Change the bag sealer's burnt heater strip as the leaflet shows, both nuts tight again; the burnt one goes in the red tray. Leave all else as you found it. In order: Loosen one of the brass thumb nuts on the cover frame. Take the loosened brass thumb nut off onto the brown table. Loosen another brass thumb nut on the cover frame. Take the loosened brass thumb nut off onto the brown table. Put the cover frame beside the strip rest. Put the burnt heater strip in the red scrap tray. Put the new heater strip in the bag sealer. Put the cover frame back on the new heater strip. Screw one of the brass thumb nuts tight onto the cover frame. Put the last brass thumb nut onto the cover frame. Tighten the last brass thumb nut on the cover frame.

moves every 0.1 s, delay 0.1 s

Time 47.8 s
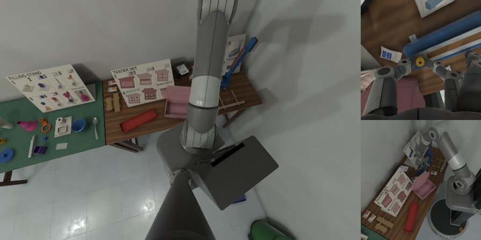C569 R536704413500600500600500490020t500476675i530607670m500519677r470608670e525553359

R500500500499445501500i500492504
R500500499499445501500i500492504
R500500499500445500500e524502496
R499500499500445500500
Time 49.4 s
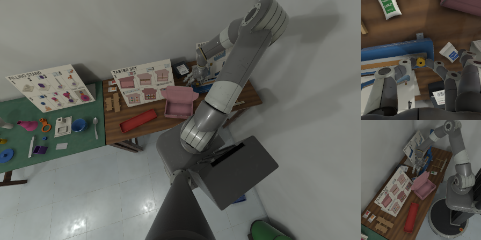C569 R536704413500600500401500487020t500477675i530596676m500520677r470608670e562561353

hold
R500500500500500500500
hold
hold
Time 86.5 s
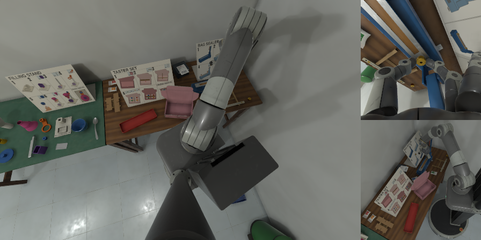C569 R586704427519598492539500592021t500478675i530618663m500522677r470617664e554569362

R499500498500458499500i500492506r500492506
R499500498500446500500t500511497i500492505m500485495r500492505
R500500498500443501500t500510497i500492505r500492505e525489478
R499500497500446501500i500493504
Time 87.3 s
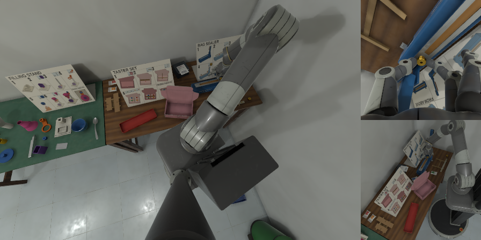C569 R586704427513598517420500560022t500478676i530603673m500523678r470603673e570564349

R498500500500527500500t500498500m500502500e485499511
R498501501500543500500t500497500m500502500
R499500502500551500500
R500500502500555500500t500501500i500518486m500497500r500518486
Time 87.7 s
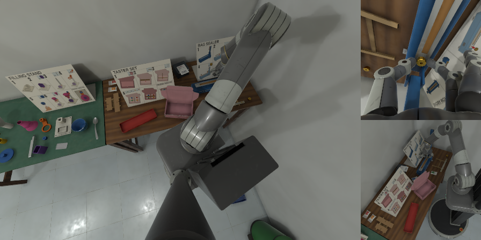C569 R586704427519598508466499594027t500475676i530606670m500525678r470607671e562564355

R500499502500557499500t500503499i500518487m500496499r500517487
R500499502499554499500t500502500i500515489m500498500r500515488
R500500501499534500500t500503499i500504497m500495498r500505496
R500500500500509500500t500506498i500496503m500489496r500496504
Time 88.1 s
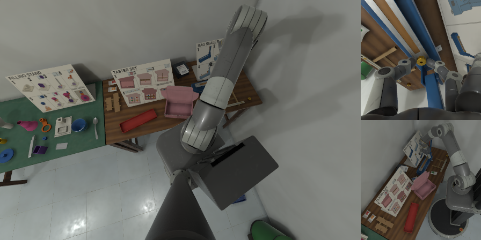C569 R586704427519598492538500592023t500477676i530625657m500523678r470624657e554569363

R500500499500479500500t500511496i500492507m500483494r500493506e508494492
R499500498500454500500i500492506r500493506
R500499497500444500500i500492506r500492506
R500499497500443500500i500492506r500492506
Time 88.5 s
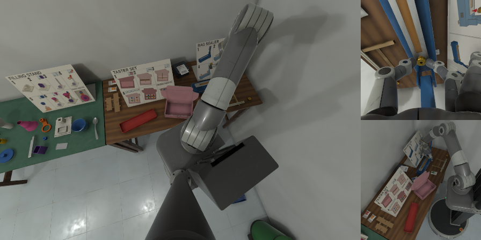C569 R586704427521598501494500600020t500478675i530616664m500521677r470617663e557567360

R500500498500446500500i500492505m500484494r500492506
R500500498500450501500i500492505r500492505
R499499498500463501500i500492505r500495503e528501480
R499500498500484500500i500492505
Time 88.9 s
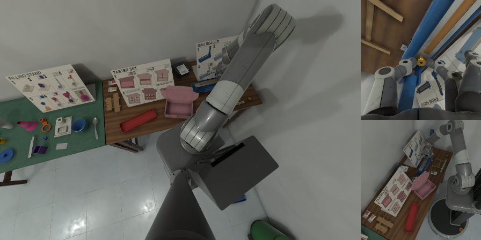C569 R586704427513598516421500562020t500478675i530606671m500521677r470606671e570564349

R499500499500497500500i500493504r500496502
hold
Rr500495502
R500500500500500500500i500498501r500495502
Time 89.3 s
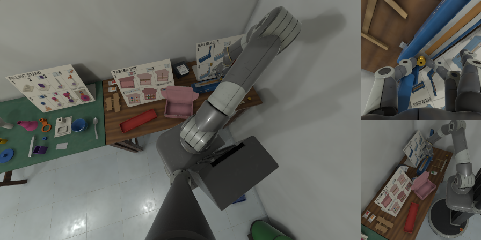C569 R586704427513598517420500559020t500478675i530599675m500521677r470603673e571564348

Rr500495502
Rr500494502
hold
R499499499t500506498m500490497r500499501
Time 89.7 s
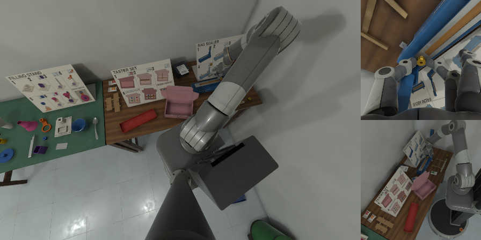C569 R586704427513598517419500559020t500478675i530598675m500521677r470594676e571564349

Rt500501500m500498500r500503499
R498500498500508500500t500499500m500501500r500503499
R498500499500527500500t500497500m500502500r500502499
R498500501500542500500
R499500502500551500500
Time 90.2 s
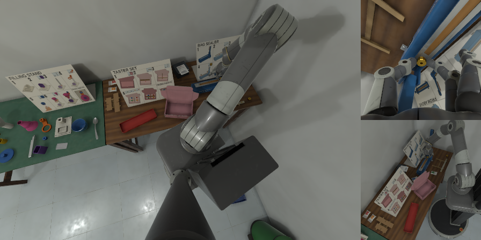C569 R586704427515598514432500574024t500477675i530598675m500524678r470597675e567563351

R500500502500555500500t500501500i500524484m500501500r500527482e476508521
R500499502499556500500t500503500i500525483m500495499r500525484
R501499502499554500500t500508498i500514490m500488496r500513492
R500500501500534500500t500510497i500496503m500482494r500494504
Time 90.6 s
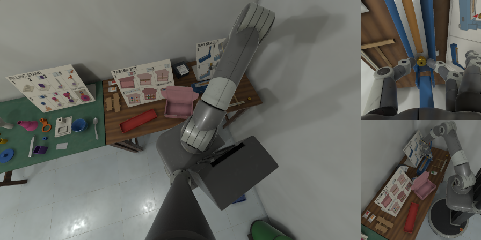C569 R586704427520598496520500598023t500477675i530618662m500523678r470620661e555568362

R500500500500509499500r500492506
R500500498500479499500t500510497i500492505r500492506
R499500498500454500500i500492505r500492505
R499500497500444500500i500492505r500492505e521487480
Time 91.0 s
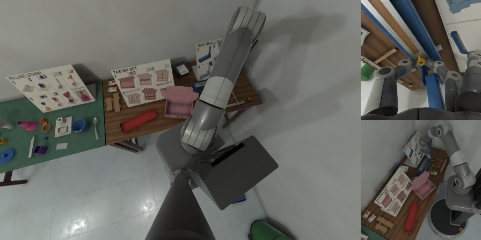C569 R586705427520598495526500597020t500478675i530611667m500521677r470613667e554568362

R500500497500443500500i500492505m500484495r500493504
R500500497500446501500i500492505r500493504
R500500498500450501500
R500500498500463500500t500504498i500499500m500492497r500499501
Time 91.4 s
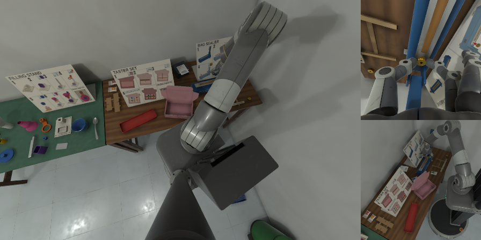C569 R586704427516598513437500577020t500478675i530601674m500522677r470602673e568563351

R499500498500483500500t500501500i500504498m500501500r500504498
R498500499500507500500t500499500i500505497m500502500
R498500500500530501500t500497500m500502500
R498500502500545500500
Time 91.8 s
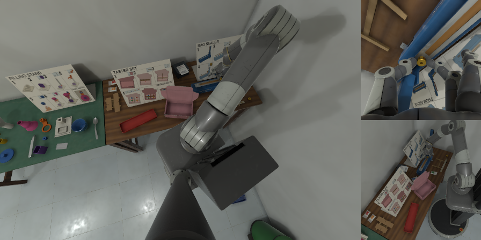C569 R586704427514598516424500565023t500478675i530603673m500524678r470604672e569563350

R499500503500552500500e473505521
R500500502500555500500i500521485r500520485
R501500501500557500500t500504499i500518487m500494498r500517487
R500499502499551499500t500508498i500507495m500488496r500507495
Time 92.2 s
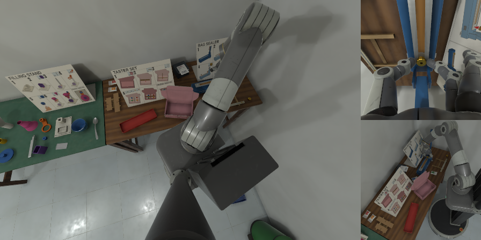C569 R586704427520598500503499600026t500475675i530615665m500525678r470615665e555567361

R499500501499529499500t500511497i500495504m500483495r500494505
R500500500500503500500i500492506
R500499498500474500500t500510497i500492506m500485495r500492506e510492491
R500500497500451500500i500492505
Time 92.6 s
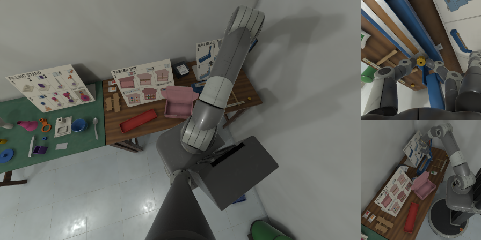C569 R586704427520598494531500595020t500478675i530614666m500521677r470614666e555568362

R500500497500443500500i500492505r500496503
R500500497500443500500i500492505r500496502
R500500498500446500500i500492504m500484494
R500500498500451501500t500508497m500486495r500499501
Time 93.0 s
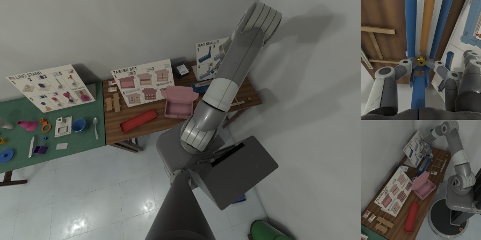C569 R586704427518598510449500586020t500479675i530604672m500522677r470607670e564563353

R499500498500467501500t500504499i500501500m500494498r500502499
Rt500500499i500505497m500501500r500502499
R498500499500512500500t500498500m500502500
R498500500500534500500t500498500m500502500e479499514
